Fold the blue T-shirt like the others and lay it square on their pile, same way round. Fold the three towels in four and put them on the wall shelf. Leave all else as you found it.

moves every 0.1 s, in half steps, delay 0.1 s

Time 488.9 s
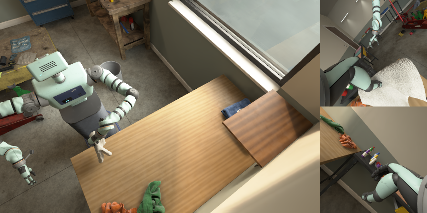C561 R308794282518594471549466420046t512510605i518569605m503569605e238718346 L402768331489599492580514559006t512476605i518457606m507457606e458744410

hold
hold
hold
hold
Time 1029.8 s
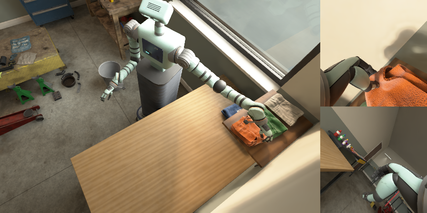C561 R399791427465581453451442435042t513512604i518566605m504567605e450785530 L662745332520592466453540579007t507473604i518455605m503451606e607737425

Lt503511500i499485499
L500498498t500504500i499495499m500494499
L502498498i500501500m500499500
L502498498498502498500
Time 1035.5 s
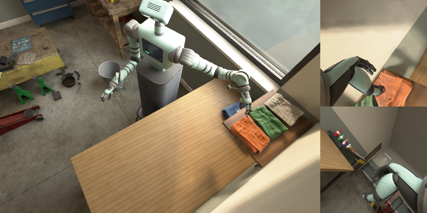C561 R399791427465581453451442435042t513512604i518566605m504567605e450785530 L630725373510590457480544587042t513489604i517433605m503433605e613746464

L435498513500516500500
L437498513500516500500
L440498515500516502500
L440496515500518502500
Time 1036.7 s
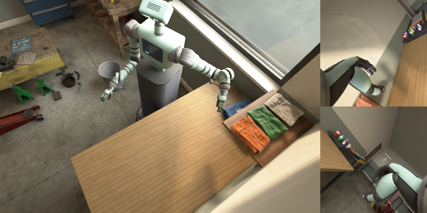C561 R399791427465581453451442435042t513512604i518566605m504567605e450785530 L592726376494590457514543589042t513489604i518433605m503433605e610751463

L447500491502518500500
L447500491502518500500
L447500491500516500500
L447500491500516500500
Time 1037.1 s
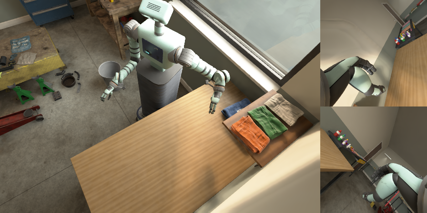C561 R399791427465581453451442435042t513512604i518566605m504567605e450785530 L581727374489591460525542587042t513489604i517433605m503433605e611750458

L447500491502518500500
L447500493502518500500
L449500492500516502500
L469498496
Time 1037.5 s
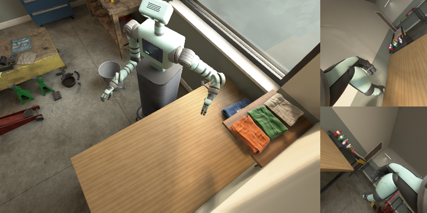C561 R399791427465581453451442435042t513512604i518566605m504567605e450785530 L569728372484591462536541584042t513489604i518433605m503433605e610750452

L490496500500502500500
hold
hold
hold
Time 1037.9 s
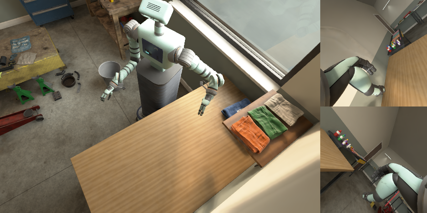C561 R399791427465581453451442435042t513512604i518566605m504567605e450785530 L567728372483591463538541583042t513489604i517433605m503433605e610750450

hold
hold
hold
hold
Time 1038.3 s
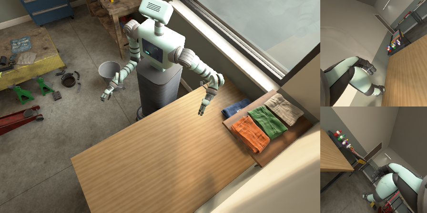C561 R399791427465581453451442435042t513512604i518566605m504567605e450785530 L567728372483591463538541583042t513489604i518433605m503433605e610750450

hold
hold
hold
hold
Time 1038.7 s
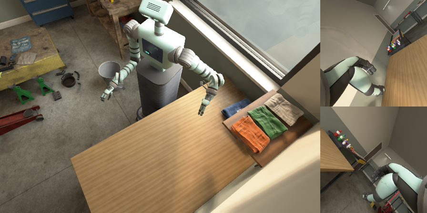C561 R399791427465581453451442435042t513512604i518566605m504567605e450785530 L567728372483591463538541583042t513489604i517433605m503433605e610750450

done
